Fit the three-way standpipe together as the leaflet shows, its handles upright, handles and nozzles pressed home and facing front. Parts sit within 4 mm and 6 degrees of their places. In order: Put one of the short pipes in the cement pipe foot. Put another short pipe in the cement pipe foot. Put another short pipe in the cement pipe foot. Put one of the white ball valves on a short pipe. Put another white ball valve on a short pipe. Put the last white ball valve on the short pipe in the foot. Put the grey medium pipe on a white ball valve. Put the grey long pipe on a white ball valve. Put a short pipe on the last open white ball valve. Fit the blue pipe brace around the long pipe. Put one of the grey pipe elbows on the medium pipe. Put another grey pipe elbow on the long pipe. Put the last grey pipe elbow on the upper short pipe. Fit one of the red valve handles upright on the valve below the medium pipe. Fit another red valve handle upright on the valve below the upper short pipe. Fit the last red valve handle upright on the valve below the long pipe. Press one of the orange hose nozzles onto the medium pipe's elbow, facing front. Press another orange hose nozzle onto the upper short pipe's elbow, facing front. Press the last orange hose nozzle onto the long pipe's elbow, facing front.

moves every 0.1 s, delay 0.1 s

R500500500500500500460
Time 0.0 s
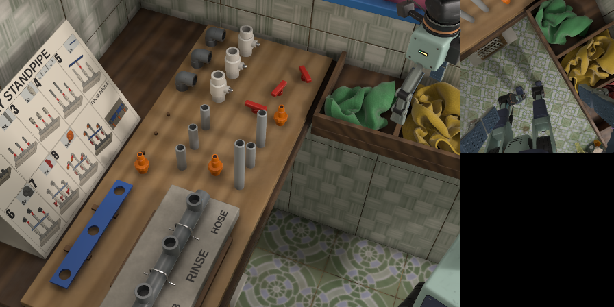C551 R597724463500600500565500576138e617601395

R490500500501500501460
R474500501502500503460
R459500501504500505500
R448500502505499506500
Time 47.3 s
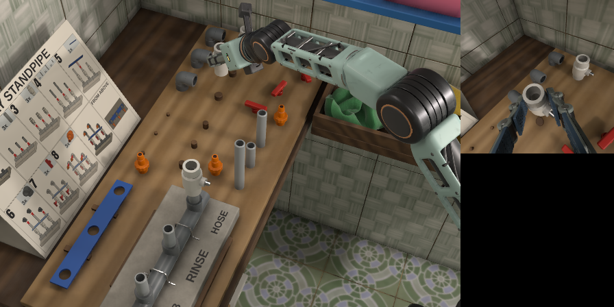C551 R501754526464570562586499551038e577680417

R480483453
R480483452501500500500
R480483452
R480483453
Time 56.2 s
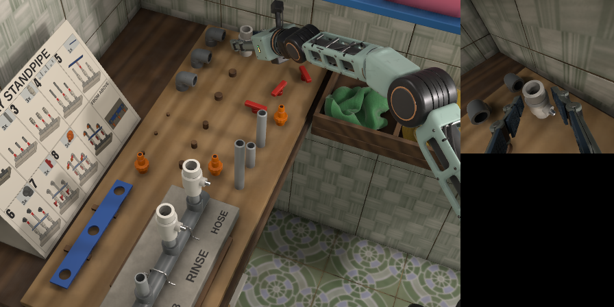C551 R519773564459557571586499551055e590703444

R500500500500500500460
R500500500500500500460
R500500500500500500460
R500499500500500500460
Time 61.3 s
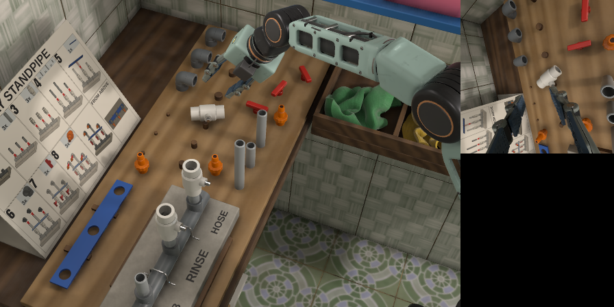C551 R502745497456584533579553469050e586667406

R501501494493505503500
hold
hold
hold
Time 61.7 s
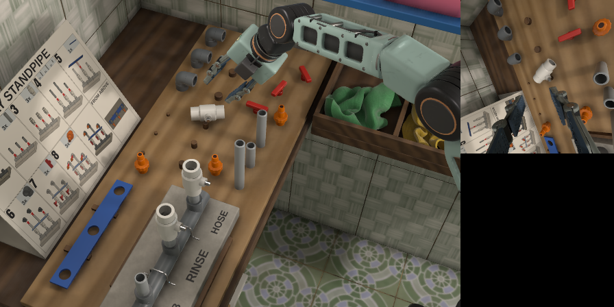C551 R503745495455584529574553459050e587667407

hold
B500504500
B501510500
B502518500
B503524500
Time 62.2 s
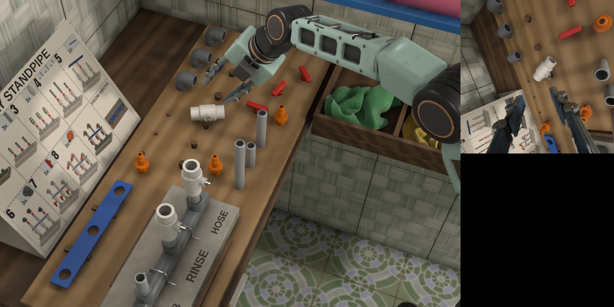C551 R500745492455584529574553460050e584667404

R500500500500500500500 B503529500
B503532500
B503533500
B503532500
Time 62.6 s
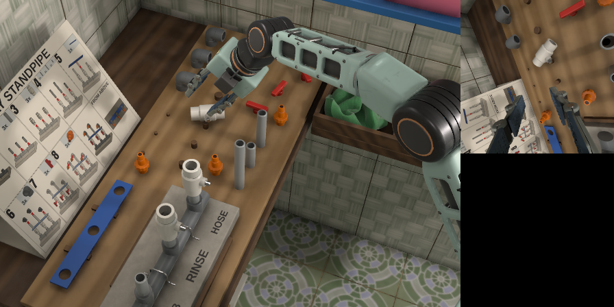C551 R490745483455584529574553460050e575667395

B503529500
R500500500 B503524500
B502518500
B501512500
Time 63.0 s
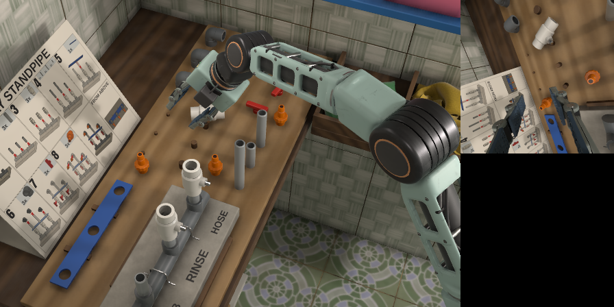C551 R483745476455584529574553460050e568667389

hold
hold
hold
R498510510497502502500 B500501500
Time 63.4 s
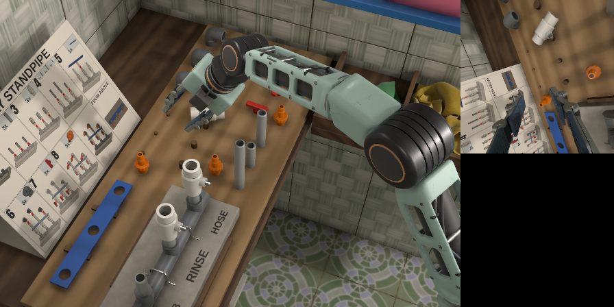C551 R482745474455584529574553460050e566667386

R496521521493505504500
R495529530490507505500
R497529532488509507500
R499526530487510508500
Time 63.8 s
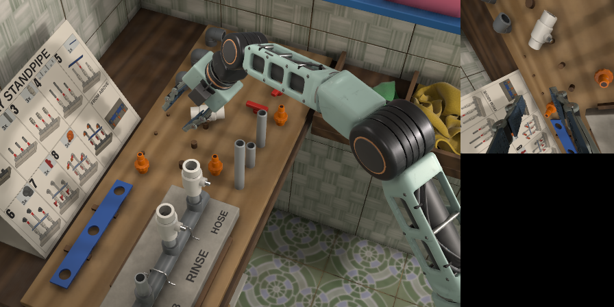C551 R480754484452585523567552448050e563674395

R501521527486509508500
R503515522487509508500
R504512520487510508500
R505507516487510509500
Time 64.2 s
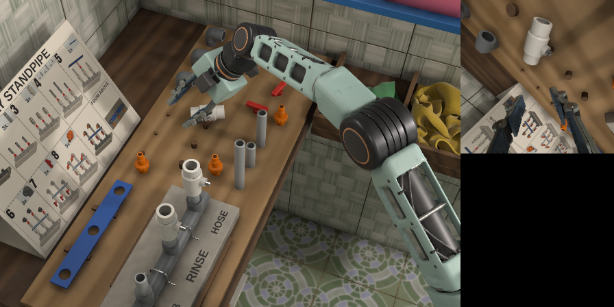C551 R481763495445582513553547429050e563687409

R507505515486509509500
R509502512486509508500
R509500510487510507500
R509497508487510508500
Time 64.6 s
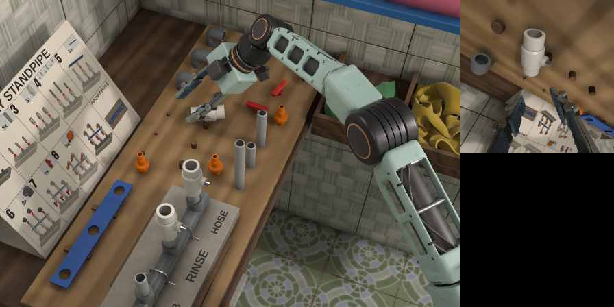C551 R484765500436577505536536414050e567696418

R511497508487509508500
R514497509487509508500
R516498508486509508500
R521501509486510507500
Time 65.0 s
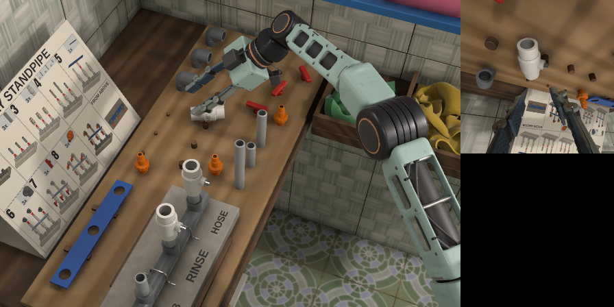C551 R491763504427568500517519403050e574700424

R527502510487510507500
R534505510488508505500
R539508510491506503500
R533509507495504501500
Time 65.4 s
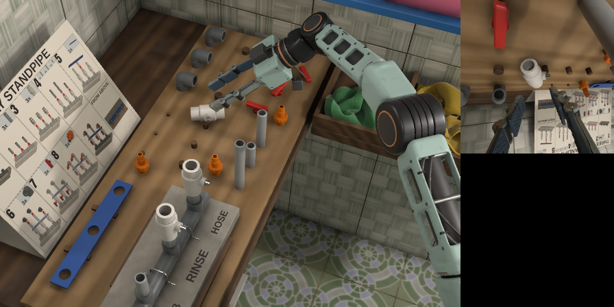C551 R503765508422562499505504400050e581701427

R524507504498502500500
R512504501
hold
hold
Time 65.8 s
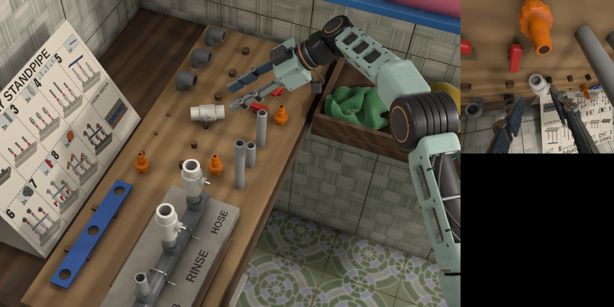C551 R511768509421562499502501400050e587701428

hold
R494510499499497501500
R489519498499495503500
R485526499499496503500
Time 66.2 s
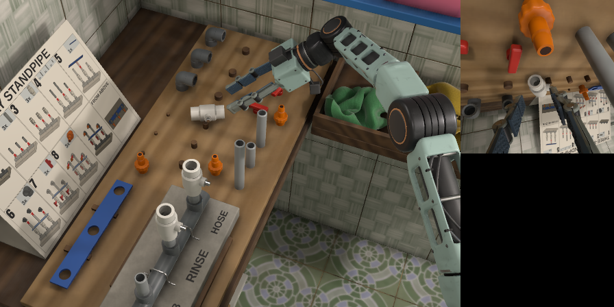C551 R510770509421561496505500400050e586703429

R486522499500498502500
R489518499
R493513500
R496506500
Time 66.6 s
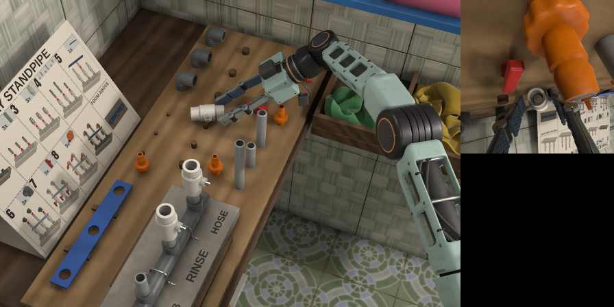C551 R504779508419559494508500400050e584712432

hold
hold
R500500500500500500460
R500500500500500500460
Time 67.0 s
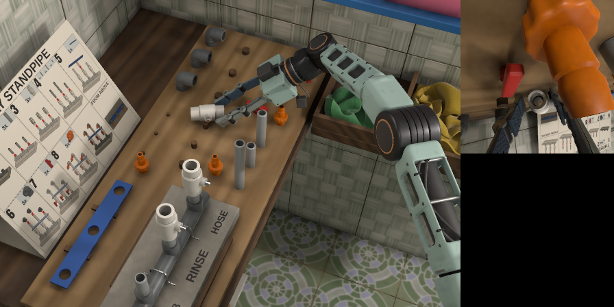C551 R504780508419559494508500400050e584713432

R500500500500500500460
R500499500500500500462
R500500500
hold
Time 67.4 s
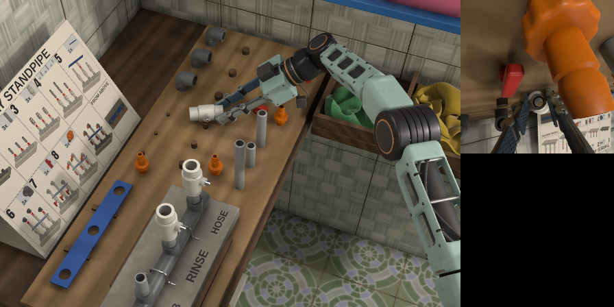C551 R504780508419559494508500400031e583713432

hold
hold
R500485500
R498470498
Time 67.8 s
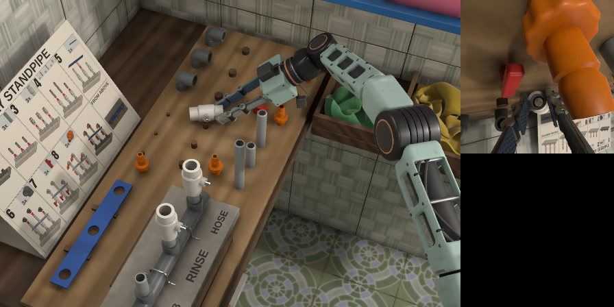C551 R504780508419559494508500400031e584713432

R489462489502498498500
R478466479503497497500
R469471470504496496500
R466476467505495495500
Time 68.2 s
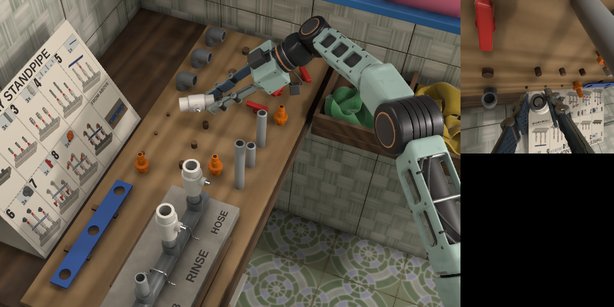C551 R497765503422562494510503401031e581703428

R463479463506494494500
R465480461508493493500
R469481459510491491500
R471480457512489488500
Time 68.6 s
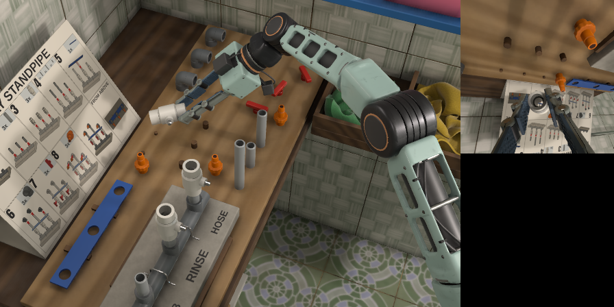C551 R480755484430572493523513403031e570687413

R473481455514487486500
R476481453515486485500
R479482453516485484500
R479482452517483482500
